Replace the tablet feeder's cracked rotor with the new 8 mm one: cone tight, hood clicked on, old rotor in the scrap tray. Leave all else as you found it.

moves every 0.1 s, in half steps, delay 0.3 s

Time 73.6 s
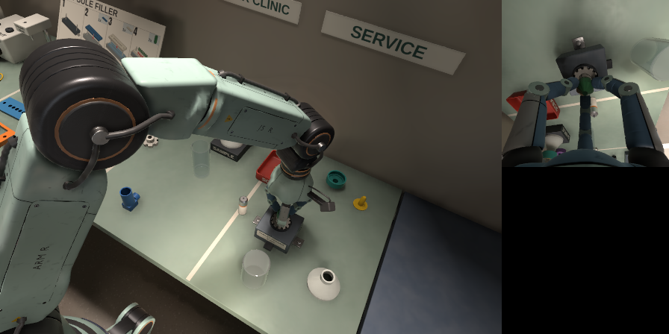C548 R531654354500600500404500472022t500480645i516509645m484509645e463552315

hold
R502506499500546500500
R500506500500592500500
R502506499501610502500
R502506499501612502500
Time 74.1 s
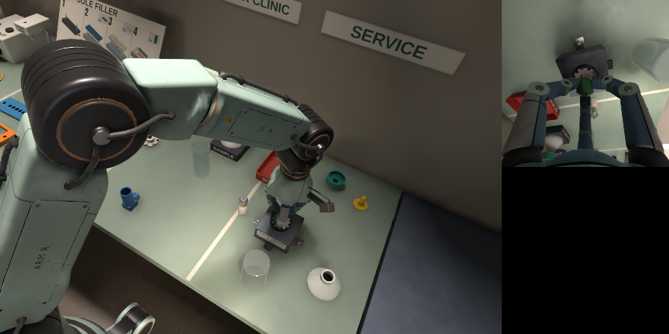C548 R531655354500600500401500485022t500481645i516509645m484509645e463552315

R502506499498612501500
R499506498498612501500
R499506498500612500500
R500506497501612502500
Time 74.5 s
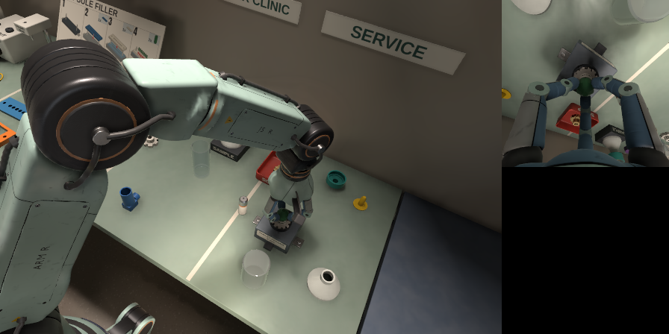C548 R531655354500600500416500554022t500481645i516509645m484509645e463552315

R500506497501612502500
R499506498498610501500
R499504498498612501500
R499504498500612500500
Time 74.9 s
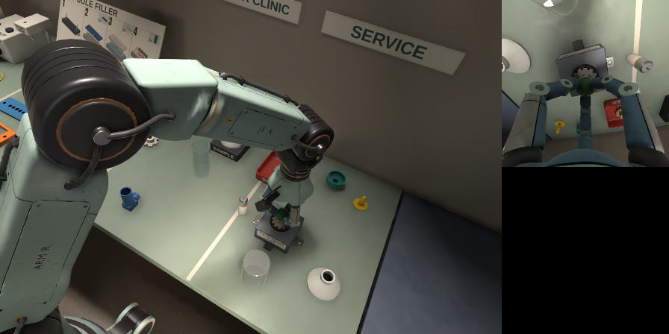C548 R531655354500600500483500599021t500481645i516509645m484510645e463552315

R499504498500610500500
R499504498501612502500
R499504498501612502500t500508497i487494494
R499504498500610500500
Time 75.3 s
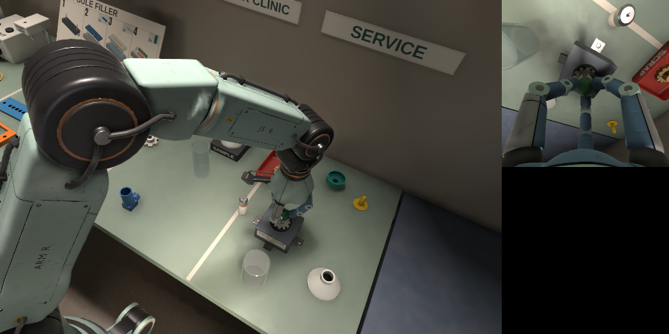C548 R531655354501600500562500578022t500481645i517509645m484510645e463552316

R500504500500610500500
R500504500501612502500
R499504498501610502500
R500504500500610500500
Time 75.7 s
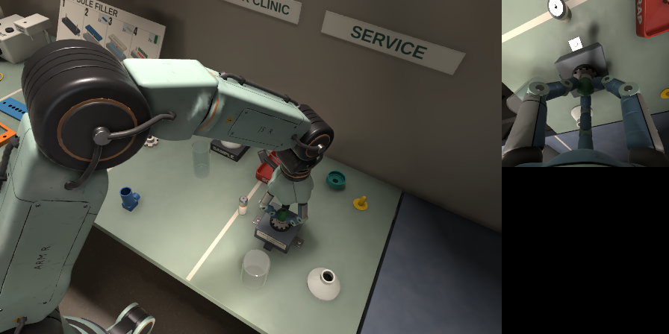C548 R531655354500600500600500506022t500481645i517510645m484510645e463552315

R500504500500612500500
R500504500500612500500
R500504500500612500500
R500504500501612502500
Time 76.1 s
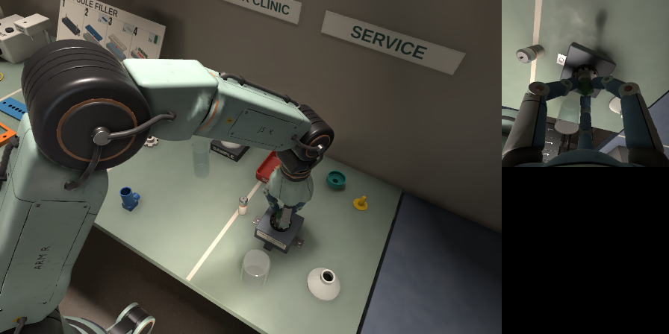C548 R531655354500600500572500431022t500481645i516510645m484509645e463552315

R500504500501610502500
R500502500498610501500
R500502500498612501500
R500504500500604500500t500507497i491496496m509494496
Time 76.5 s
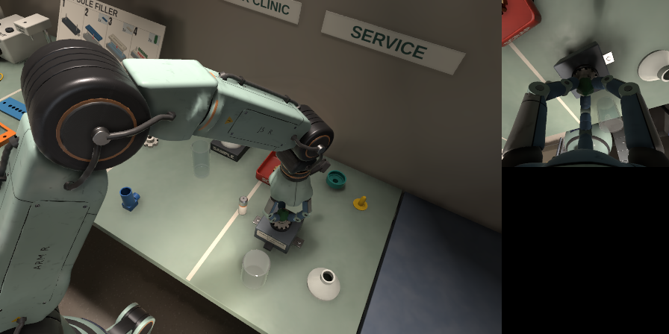C548 R531655354500600501497501400022t500481645i516509645m484509645e463552315

R500502500500566500500t500502499i497499499m503498499
R500502500500524500500t500499500i501500500m499500500
Rt500497500i503502500m497502500
Rt500495500i504502500m496502500
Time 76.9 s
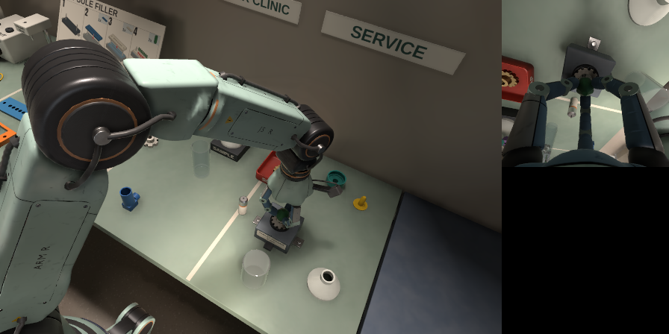C548 R531655354500600500428500430022t500480645i516509645m484509645e463552315

Ri503502500
Ri503502500m497502500
R500500500500494500500t500497501i503502501m497502501
R502500499500456500500i503502501m496502501
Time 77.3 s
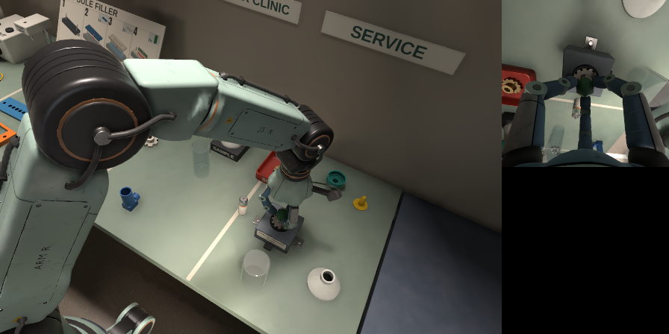C548 R531655354500600500425500434030t500476645i520511645m481511645e463552315

R502500499500416500500
R500500500500398500500t500499501i502501501m498501501
R500500500500394500500
R500500500500394500500t500499500
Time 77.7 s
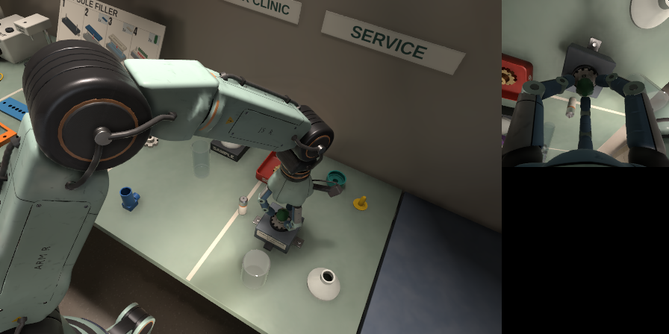C548 R531655354500600500442500419037t500473646i523513646m477513646e463552315

R500500500500394500500
R500500500500396500500
R500500500500396500500
R500498500500396500500
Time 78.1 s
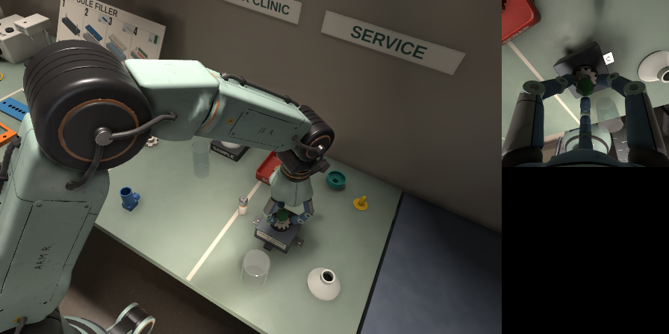C548 R531655354500600500528500404040t500472646i524514647m476514647e463552316

R500498500500396500500
R500500500500396500500
R500500500500394500500
R500500500500394500500
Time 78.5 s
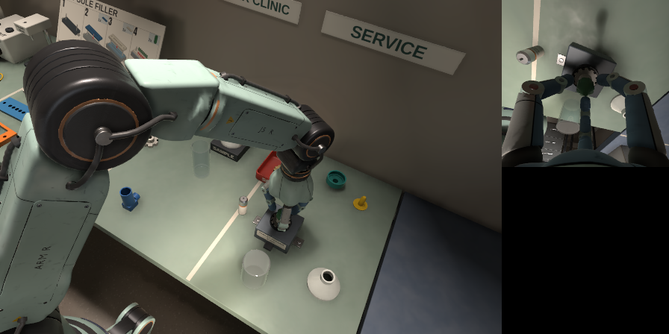C548 R531655354500600500583500444040t500472646i524514647m476514647e463552316

R500500500500394500500
R500500500500396500500
R501500502500396500500
R501500502500396500500
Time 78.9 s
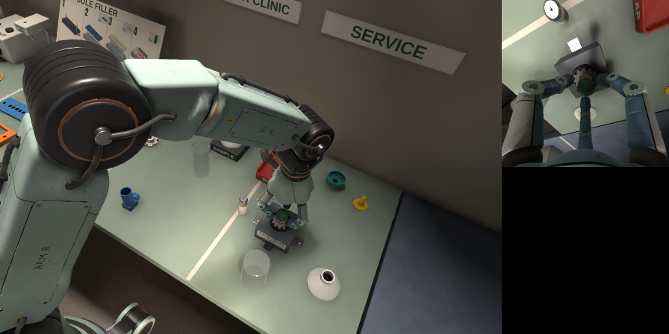C548 R531655354500600500598500520040t500472646i524514647m476514647e463552316

R500500500500396500500
R500500500500394500500
R500500500500394500500
R500500500500396500500
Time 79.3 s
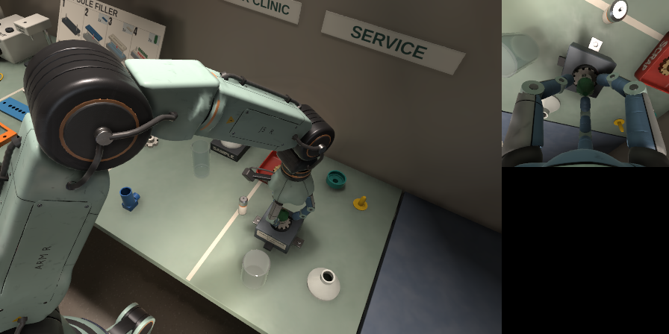C548 R531655354500600500554500584040t500472646i524514647m476514647e463552316

R500500500500398500500
R500498500499396498500
R500498500499394498500t500505500i494497500m505497500
R500500500500394500500t500511500i489494500m510494500
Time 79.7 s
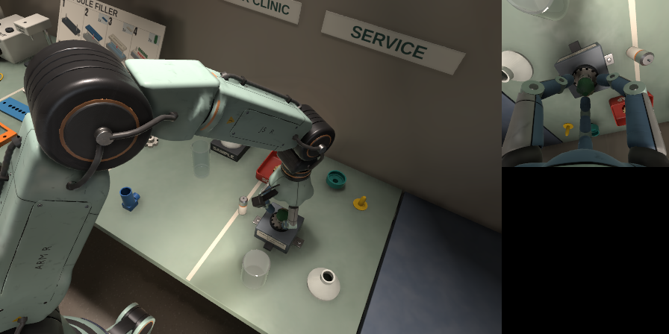C548 R531655354500600500477500597040t500472646i524514647m476514647e463552316

R500500500500402500500t500511500m510494500
R500500500500438500500t500501500i497498499m503498499
Rt500503498i493495496m507497496
R500500500500496500500t500508495i488491492m513494492
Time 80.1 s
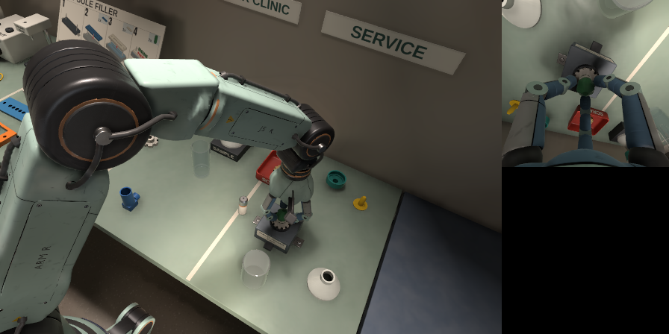C548 R531655354500600500415500553027t500479647i518511647m481511647e463552316

Rt500512494i484490490m516492491
Rt500510495i485491491m515492492
hold
hold
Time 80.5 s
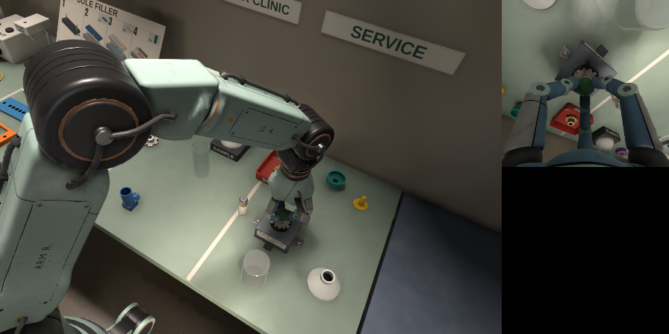C548 R531655354500600500407500536022t500480645i516510646m483509646e463552316

R502496499
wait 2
R502496499500544500500
R502496499500590500500
R502496499500604500500
R502496499500608500500
R502496499500608500500
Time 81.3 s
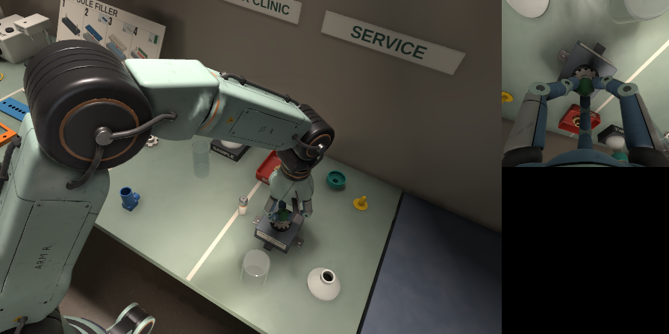C548 R531655354500600500417500556022t500481645i516510646m483509646e463552316

R502496499500606500500
R502496499500608500500
R500496500500608500500t500509496i484492491
R500496500500608500500
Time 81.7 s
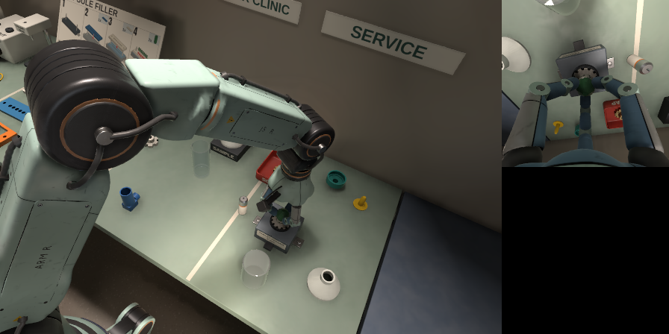C548 R531655354500600500481500598022t500481645i517510646m484509646e463552316

R502496499500606500500
R502496499500604500500
R500496500502604499500
R500496500502604499500
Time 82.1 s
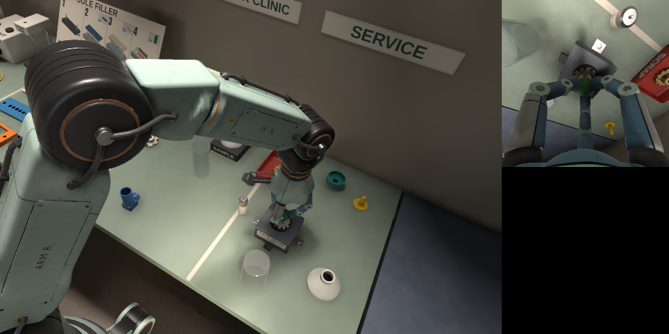C548 R531655354500600500559500581022t500481645i517509646m484509645e464552316

R500496500500604500500i484494492m513492493
R500496500500606500500
R500496500500606500500
R500496500500604500500
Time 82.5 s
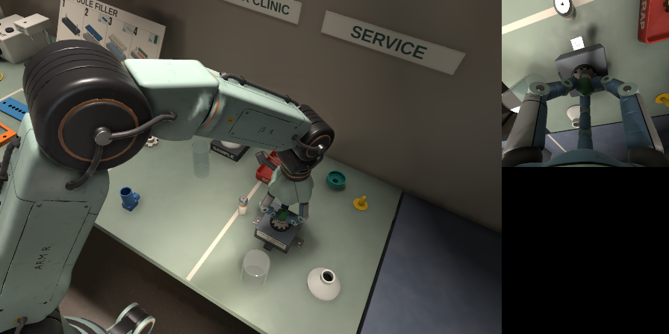C548 R531655354500600500599500515022t500480645i517509646m484509645e463552315

R500496500500604500500
R500496500500604500500
R500496500502604499500
R500496500502604499500
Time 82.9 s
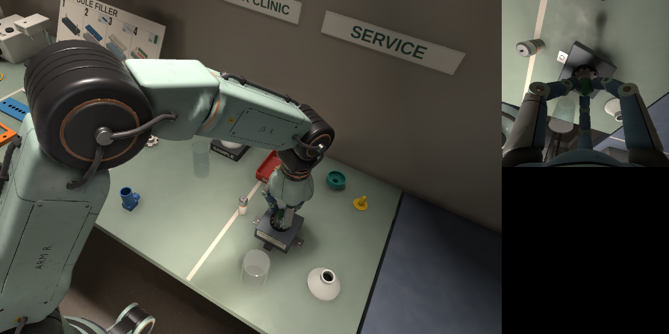C548 R531655354500600500579500439022t500480645i516510646m483508646e463552316

R500496500500606500500
R500496500500606500500
R500496500500604500500
R500496500500606500500i486492492m515493492
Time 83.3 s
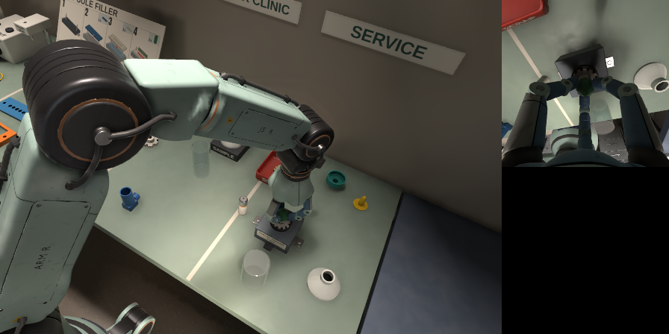C548 R531655354500600500512500401022t500481645i515510646m483508646e463552316

R501496502500598500500t500507497i489494494m512495494
R501496502500562500500t500502499i496498498m504498498
R502496499500522500500t500499500i501501500m499500500
Rt500496500i502501500m497501500
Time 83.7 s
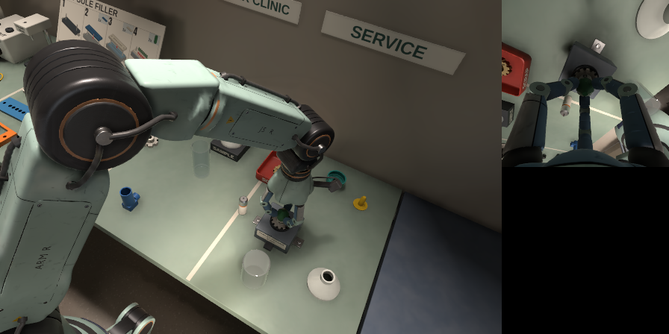C548 R531655354500600500438500421022t500481645i516510646m483509646e463552316

R500498500t500495500i504502500m496501500
Rt500493501i507503500m494503500
Rm495503500
Rm497503500
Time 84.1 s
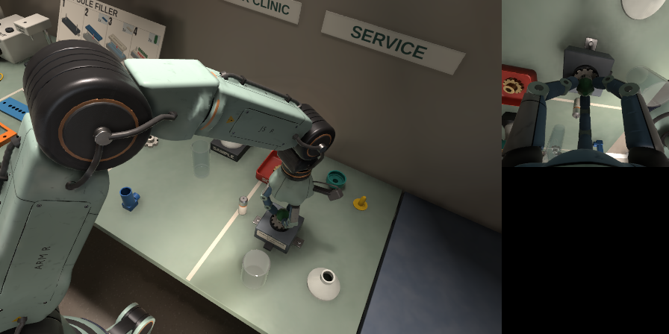C548 R531654354500600500425500434028t500477645i518512646m480511646e463552316

hold
R499502498t500499500
hold
R500502500
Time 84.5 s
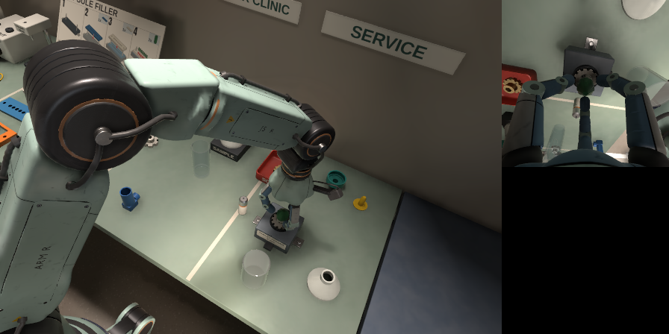C548 R531654354500600500425500434039t500472646i524514646m475514646e463552316

hold
hold
hold
R500500500500456500500
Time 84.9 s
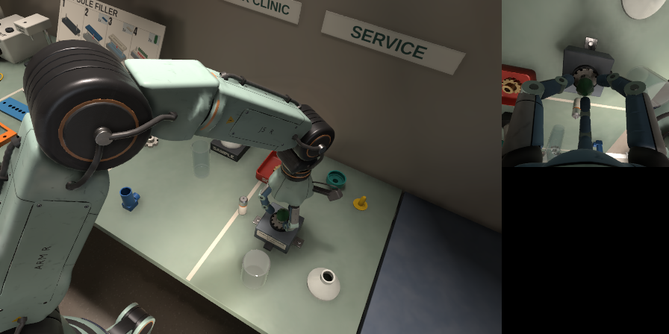C548 R531655354500600500425500434040t500472646i524514646m475514646e463552316

R500500500500412500500
R500500500500398500500
R500500500500394500500
R500500500500396500500
R500500500500396500500
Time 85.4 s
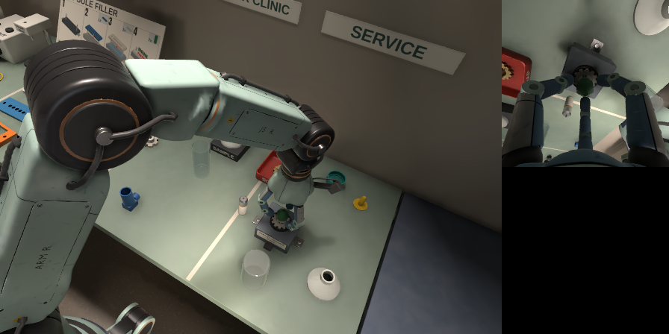C548 R531655354500600500450500414040t500472646i524514646m475514646e463552316

R500500500500398500500
R500500500500396500500
R500500500500396500500
R500500500500398500500
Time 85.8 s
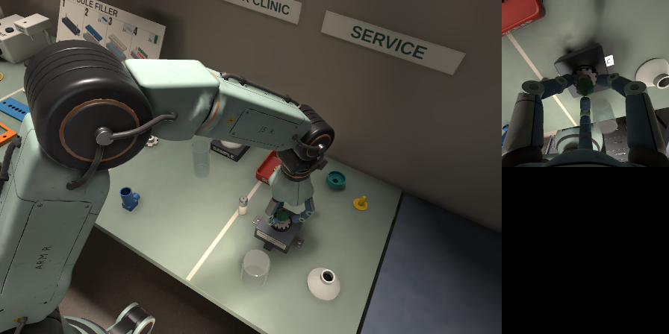C548 R531655354500600500527500404040t500472646i524514646m475514646e463552316

R500500500500396500500
R500500500500394500500
R500500500500394500500
R500500500500396500500
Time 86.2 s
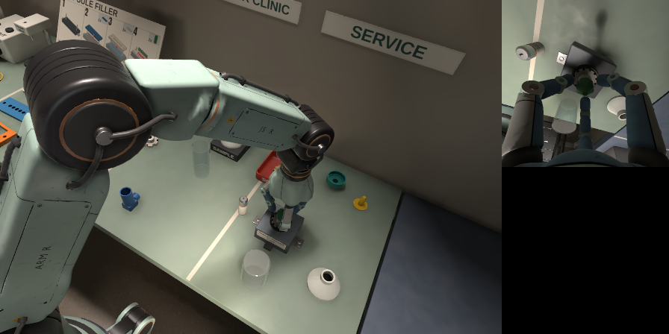C548 R531655354500600500587500451040t500472646i524514646m475514646e463552316

R500500500500396500500
R500500500500394500500
R500500500500394500500
R500500500500396500500
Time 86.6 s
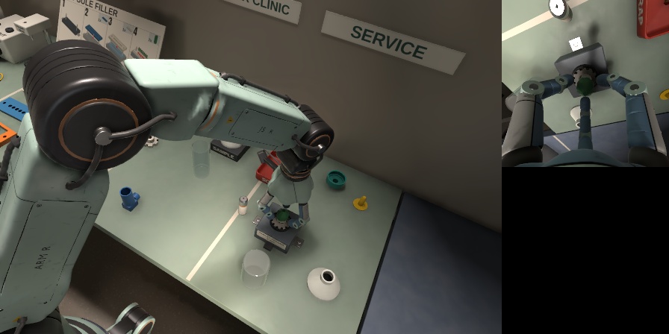C548 R531655354500600500596500528040t500472646i524514646m475514646e463552316

R500500500500396500500
R500500500500396500500
R500500500499398498500
R500500500499396498500
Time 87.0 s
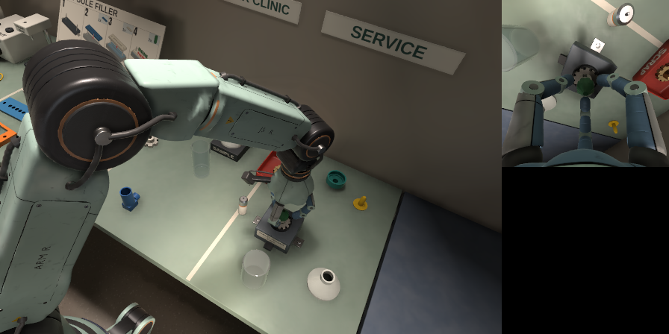C548 R531655354500600500537500593040t500472646i524514646m475514646e463552315

R500500500500396500500
R500500500500396500500t500505500i496497500m505497500
R500500500500396500500t500511500i491494500m510494500
R500500500500404500500t500511500i491494500m510494500
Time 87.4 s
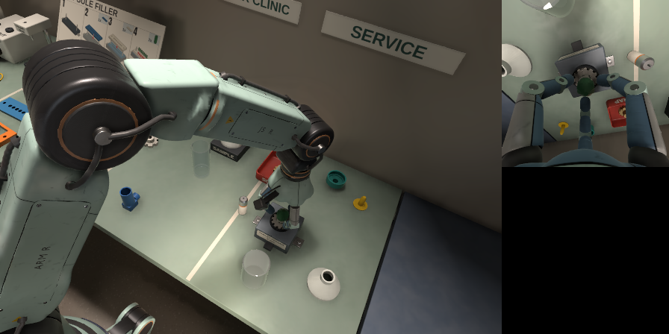C548 R531655354500600500469500595040t500472646i524514646m475514646e463552316

R500500500500440500500t500501500i499499500m502499500
Rt500504498i494497497m507497497
Rt500509495i488493493m513494492
Rt500512495i485491492m516491491
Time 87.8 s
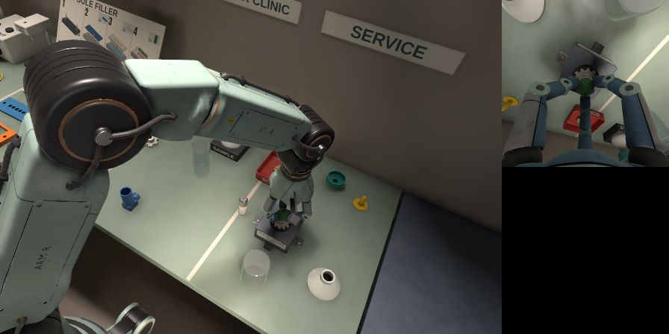C548 R531655354500600500412500547025t500480647i518510647m482510647e463552316

R500498500500508500500t500509496i488493494m513493493
R500498500500544500500t500506497i491495495m510495495
R500498500500584500500
R500498500500600500500
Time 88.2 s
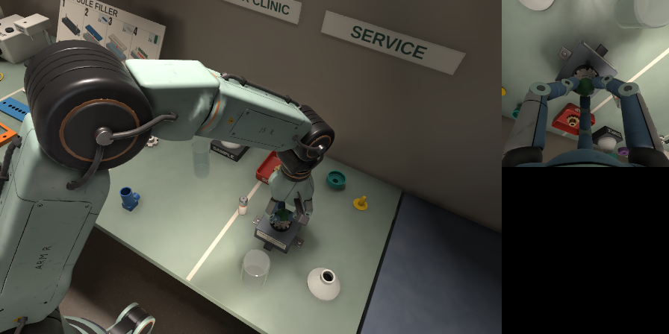C548 R531655354500600500408500539022t500481646i517509646m483509646e464552316

R500498500500602500500t500508497i489495495m511493495
R500498500500604500500t500510496i487494494m512492494
R500498500500604500500t500511495i485493493m514491492
R500498500500606500500
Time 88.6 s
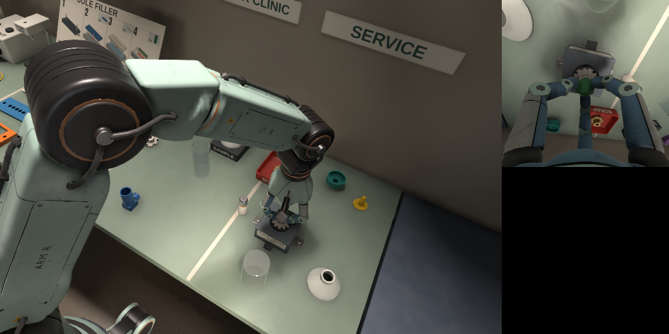C548 R531655354500600500440500580023t500481646i517509645m483509646e463552316

R500498500500604500500
R500498500500606500500
R500498500500606500500
R500498500500604500500
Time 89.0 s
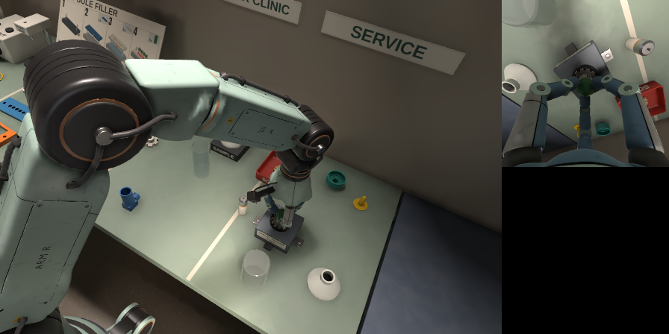C548 R531655354500600500524500597022t500481646i517509645m483509646e463552316

R500498500501604502500
R500498500503604500500
R500498500500604500500
R500498500500606500500
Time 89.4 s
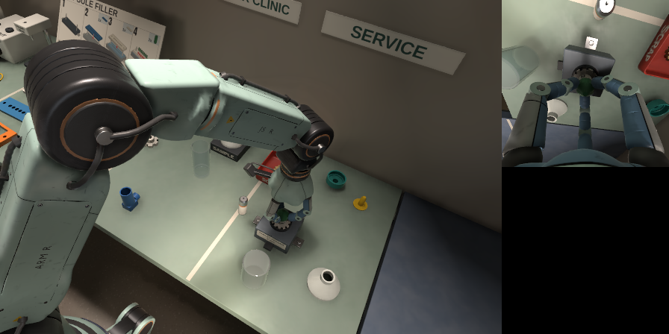C548 R531655354500600500586500551022t500481646i517509645m483509646e464552316

R500498500500604500500
R500498500500604500500
R500498500500606500500
R500498500500604500500
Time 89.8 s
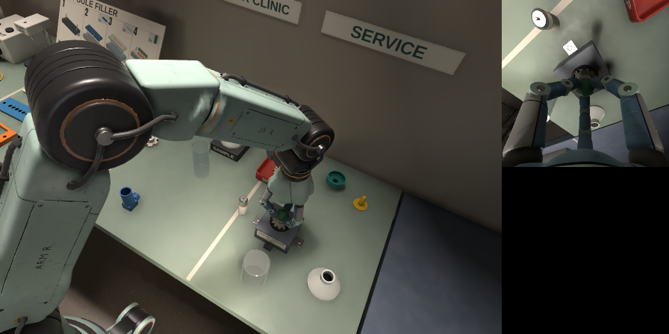C548 R531655354500600500599500483022t500481646i516509645m483509646e463552316

R500498500500604500500
R500498500500604500500
R500498500500606500500
R500498500500604500500
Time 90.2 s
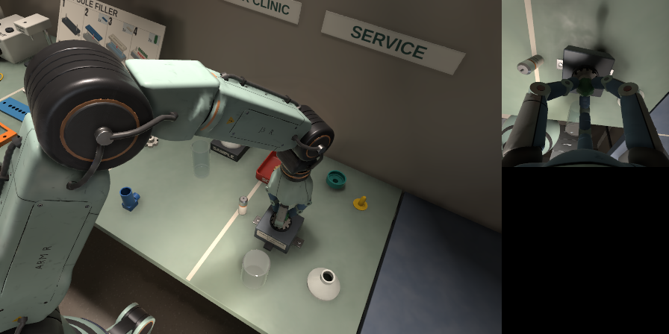C548 R531655354500600500558500418022t500481646i516509645m483509646e464552316

R500498500500604500500
R500498500500604500500
R500498500500598500500t500508497i489495495m511494495
R500498500500562500500t500503499i496498499m504498499
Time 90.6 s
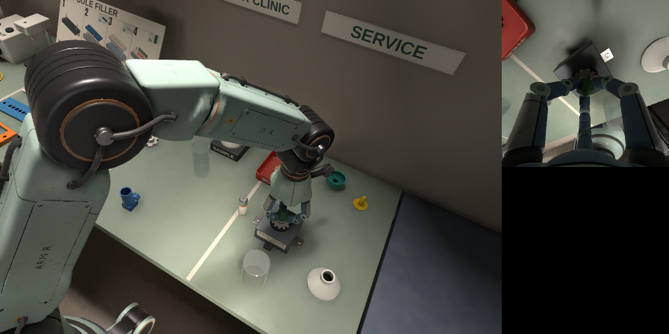C548 R531655354500600500482500402022t500481646i516509645m483509646e464552316

R500498500500522500500t500499500i501500500m499500500
Rt500497500i503501500m497501500
Rt500495499i504503499m496502499
Rt500492500i506504500m494504500
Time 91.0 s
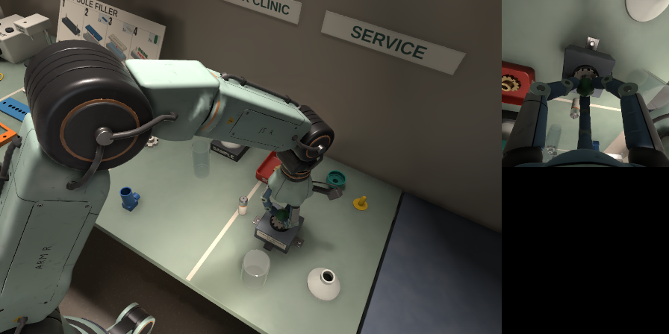C548 R531655354500600500425500434023t500480646i517510646m482509646e463552316

Rt500494500
R500500500500494500500t500497501
R500500500500458500500t500499501
R500500500500418500500
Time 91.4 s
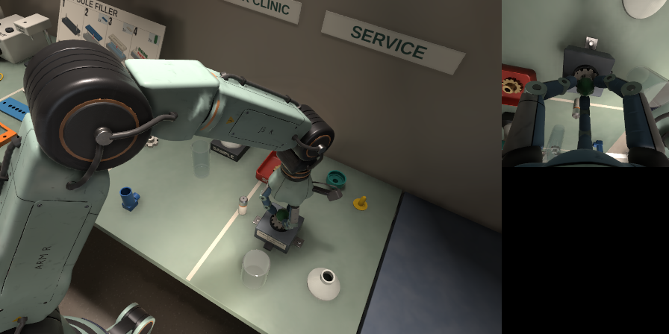C548 R531655354500600500425500434035t500474646i522513646m477512646e463552316

R500500500500400500500m500501500
R500500500500396500500
R500500500500396500500
R500500500500400500500
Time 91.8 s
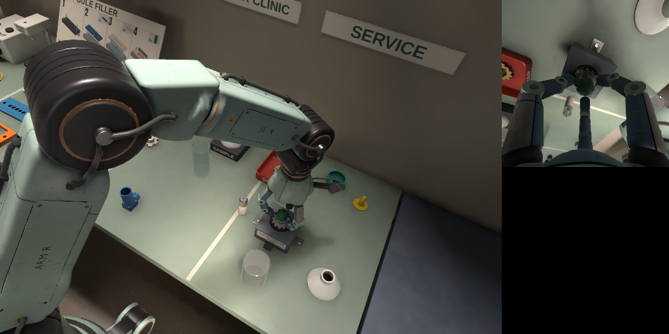C548 R531655354500600500449500414040t500472647i524514646m475513646e463552316

R500500500500398500500
R500500500500396500500
R500500500500396500500
R500500500500398500500
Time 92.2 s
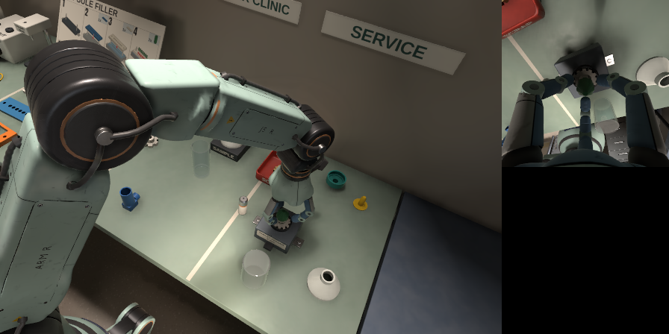C548 R531655354500600500524500403040t500471647i524514646m476514646e464552316

R500500500500396500500
R500500500500396500500
R500500500500396500500
R500500500500398500500
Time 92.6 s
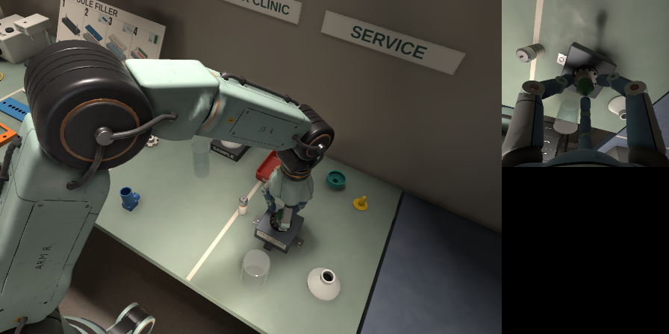C548 R531655354500600500586500449040t500471647i524514646m476514646e463552316

R502500499500398500500
R502500499500398500500
R500500500500396500500
R500500500500398500500
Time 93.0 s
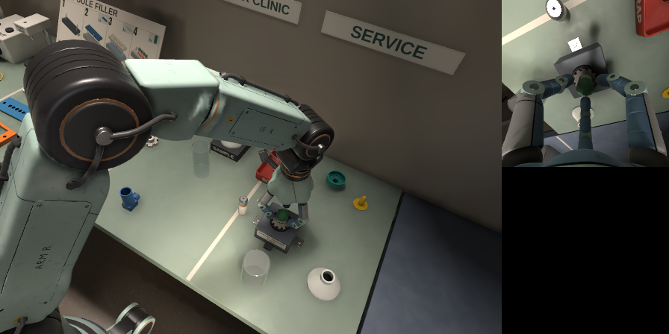C548 R531655354500600500594500533040t500471647i524514646m476514646e463552316

R500500500500398500500
R500500500500398500500
R500500500500396500500
R500500500500396500500
